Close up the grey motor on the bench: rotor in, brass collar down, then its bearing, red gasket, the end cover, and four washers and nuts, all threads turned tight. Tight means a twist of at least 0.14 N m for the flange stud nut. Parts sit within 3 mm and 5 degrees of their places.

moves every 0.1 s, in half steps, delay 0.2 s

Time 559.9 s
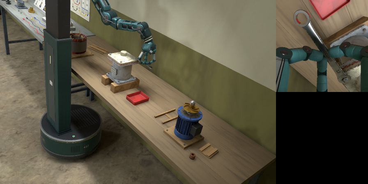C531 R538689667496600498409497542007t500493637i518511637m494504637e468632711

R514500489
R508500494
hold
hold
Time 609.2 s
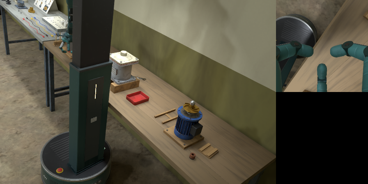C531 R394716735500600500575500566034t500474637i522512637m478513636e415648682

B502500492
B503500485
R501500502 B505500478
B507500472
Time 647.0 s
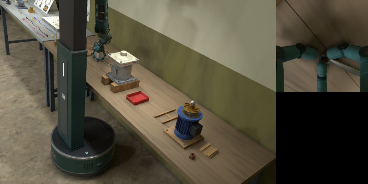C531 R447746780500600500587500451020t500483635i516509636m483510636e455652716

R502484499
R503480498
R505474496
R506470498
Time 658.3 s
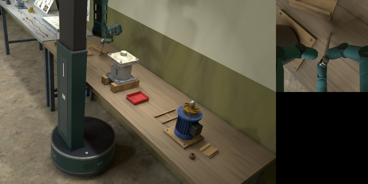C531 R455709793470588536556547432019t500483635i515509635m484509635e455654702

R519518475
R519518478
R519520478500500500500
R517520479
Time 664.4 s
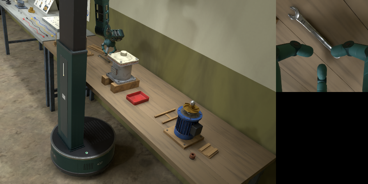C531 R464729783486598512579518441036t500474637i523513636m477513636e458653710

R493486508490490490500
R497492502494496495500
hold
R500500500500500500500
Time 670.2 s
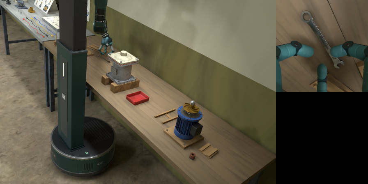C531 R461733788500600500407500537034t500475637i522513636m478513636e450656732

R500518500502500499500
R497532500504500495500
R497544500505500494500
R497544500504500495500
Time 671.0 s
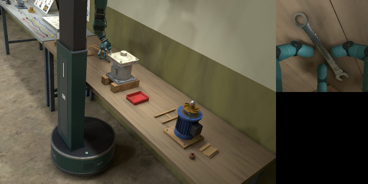C531 R461744789504600503407503537034t500475637i522513636m478513636e449654736

hold
hold
Rt500505500i497498501m504498500
hold
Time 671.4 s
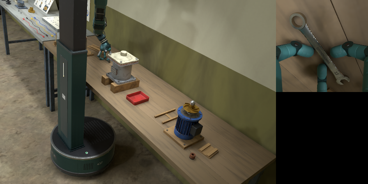C531 R461746789504600503407503537034t500475637i521512635m478513636e448653738

Rm504498500
Rt500503500i497498501m504498500
Rt500503500i497498501m504498500
Rt500503500i497498501m504498500
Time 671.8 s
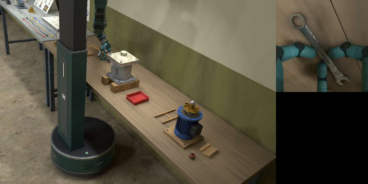C531 R461746789504600503407503537025t500480637i518511635m482510636e448653738

Rt500504500i497498501m504498500
Rt500504500i501501501m504498500
Rt500504500m504497500
Rt500504500m505497500
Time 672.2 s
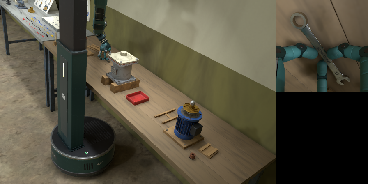C531 R461746789504600503407503537018t500483637i516509636m486508637e448653738

Rt500505500m505497500
Rm505497500
Rt500505500m505497500
Rt500505499m505497499
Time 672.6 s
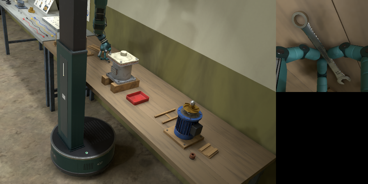C531 R461746789504600504407503537013t500488637i517510636m490506637e448653738

Rt500505499m505497499
Rt500503497i495497498m506497496
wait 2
R499498496
R499492496
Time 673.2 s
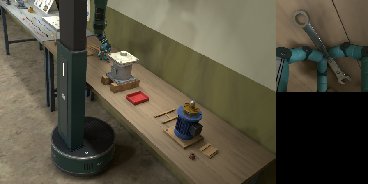C531 R461746789504600504407503537008t500492636i518511636m493504637e448653738

R500484500
R500476500498500501500
R500466500496500505500
R502460499495500506500
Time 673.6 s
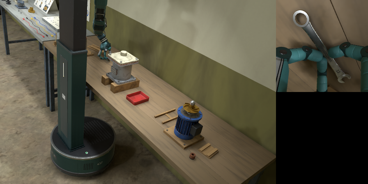C531 R461743789504600503407503537008t500492636i518510637m493504636e449654736

R501464502496500505500
R500476500497500502500
R500488500
hold
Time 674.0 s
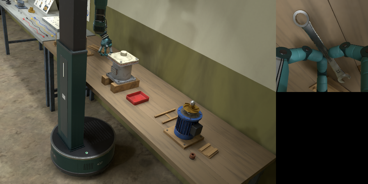C531 R461736789500600501407500537008t500492636i518510637m493504636e450656733

hold
hold
R500494500
R500482500e500484497
R499468498e502466499
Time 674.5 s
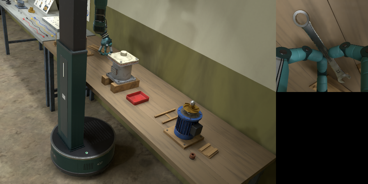C531 R461735789500600500407500537008t500492636i518510637m493504636e450656733

R500460500e500456500
R500466500e500462500
R500478500e500476500
hold
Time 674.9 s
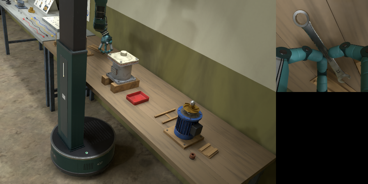C531 R461729789500600500407500537008t500492636i518510637m493504636e450650733

R500500500
hold
hold
R500498500501500502500
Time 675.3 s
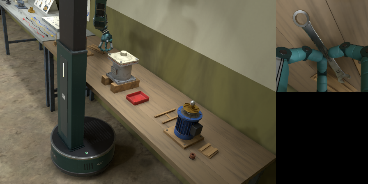C531 R461726788500600500407500537008t500492636i518510637m493504636e450647733

R500496503503502500500
R499494508506506501500
R498488517511514501500
R497484522517522502500
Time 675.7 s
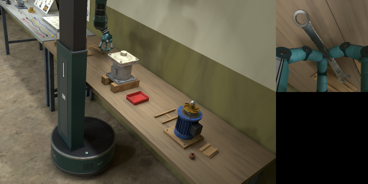C531 R461726789500600501407500538008t500492636i518510637m493504636e450647733

R494482522521526504500
R493482523522528506500
R493484520520530507500
R492488516516532508500
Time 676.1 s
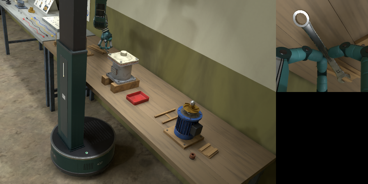C531 R460723794499599515415491552008t500492636i518510637m493504636e450648731

R493490513515532509500
R491490512515532509500
R492490509515534509500
R493492508513534510500
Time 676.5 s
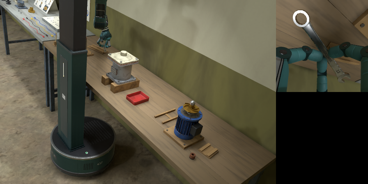C531 R458720798498596527431479569008t500492636i518510637m493504636e451648730

R495492506511532511500
R495492504510532510500
R495492504509534508500
R497492502507534510500
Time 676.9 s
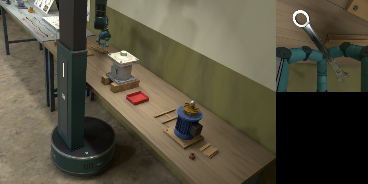C531 R456718800500593537452468581008t500492636i518510637m493504636e451649728

R497492502507534510500
R498492501507534510500
R501492502507536510500
R500490500506536508500
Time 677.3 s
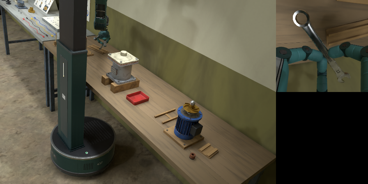C531 R456717801504591542477460589008t500492636i518510637m493504636e452650727

R500490500506534508500
R502490499505534509500
R503490498503536508500
R503488498504536505500
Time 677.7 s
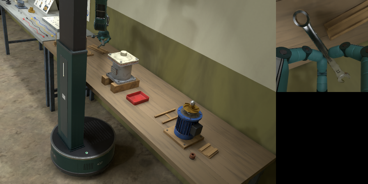C531 R456714801510589544503455589008t500492636i518510637m493504636e452650726

R503486498504536505500
R504486495503536508500
R504486495502536506500
R506484495502536506500
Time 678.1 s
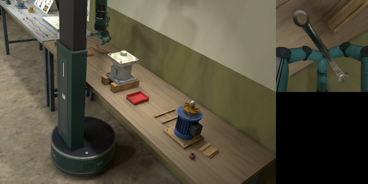C531 R457712800518589543530454584008t500492636i518510637m493504636e453650725

R505482496502536506500
R505484494501536504500
R505482494502536503500
R504480492502536503500
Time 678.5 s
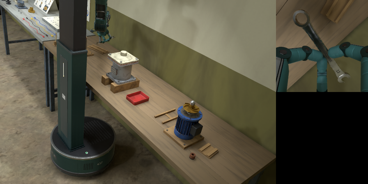C531 R458708799525589538553455572008t500492636i518510637m493504636e453651724

R504480492501536504500
R504478492501536504500
R504478492502536503500
R503476490502536503500
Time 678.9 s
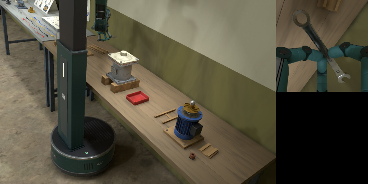C531 R459704797532590531572456554008t500492636i518510637m493504636e453651723

R501476489501536504500
R503474490501538504500
R501474492502538503500
R500472490502536503500
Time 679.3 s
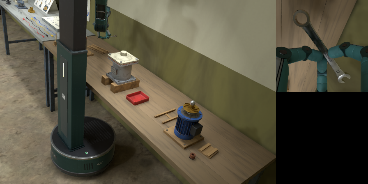C531 R460699795537590522585458531008t500492636i518510637m493504636e453651722

R499472488501536504500
R497472490501536504500
R497470490504536505500
R495470491504536505500
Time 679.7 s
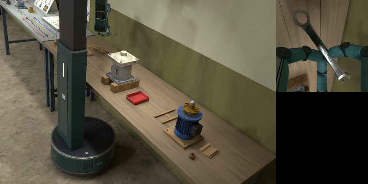C531 R460693792539591513592460506008t500492636i518510637m493504636e453651722

R494470489504536505500
R493468490505536506500
R493468490503536508500
R491468492503536508500
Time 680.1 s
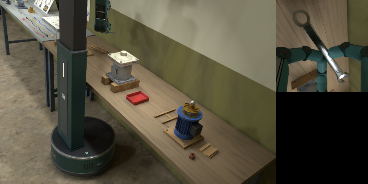C531 R459687790538593505591464480008t500492636i518510637m493504636e453651722

R490468490505536506500
R488468491506536508500
R485468491506534511500
R487468493506534511500
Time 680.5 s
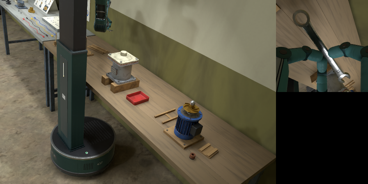C531 R457680788532595498584470455008t500492636i518510637m493504636e453651722

R487468493507534510500
R485468494509534511500
R484468492507534512500
R482466493507532515500
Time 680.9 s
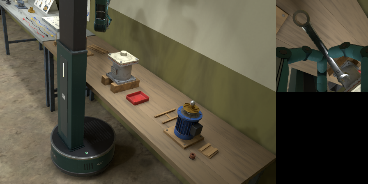C531 R453673786524597496571480433008t500492636i518510637m493504636e453651722

R481466495507532515500
R481468495508532517500
R480470493508528517500
R481474495507524515500
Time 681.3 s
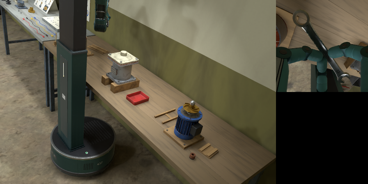C531 R449666785512599497554491416008t500492636i518510637m493504636e453651723

R488484497503514508500t500503498i495497496m505497496
Ri494497496
R500500500500500500500t500504498i493496495m506497495
Rm507496495
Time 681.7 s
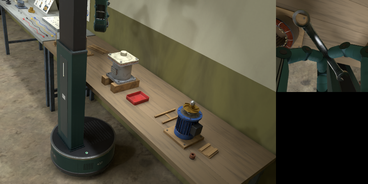C531 R445661784503600500542499409007t500492635i518510637m494504636e452651722

R500500500t500505497i492495494m507496494
R496496498500504503500i491495494m508495494
R493494498499506506500t500505496i490494493m509495493
R496496498501504504500t500506496
